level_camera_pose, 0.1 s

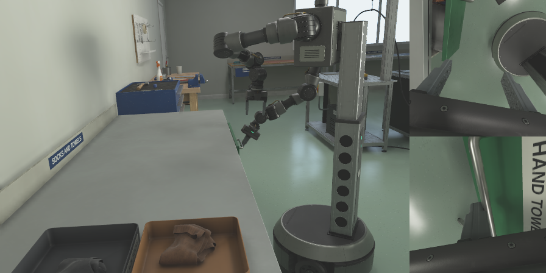R 203 646 2047, -55 83 -1, -83 -55 -2, 0. L 257 400 1843, -8 100 0, 100 8 2, 80. Base. Camera 1321, -1 27 96, 100 5 0
R551662762445583499417445498000 L564600711492600500600508502080 B500500500

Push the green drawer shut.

R550661762444583498417444498001
